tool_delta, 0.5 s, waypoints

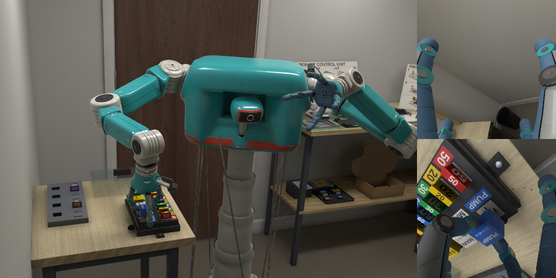R -156 628 1180, -6 98 18, -94 0 -33, 21, tips 0 -17 122, 76 0 122, 0 18 122, -76 0 122. L 280 286 1154, -67 11 -73, -73 5 68, 126, tips 0 73 123, 73 0 123, 0 -73 123, -73 0 123. Base. Camera 705, 2 33 94, 100 -5 0

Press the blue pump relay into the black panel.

R503500512500500500485t500531475i499500500m500458461r501500500 L500500500500500500500 B500500500
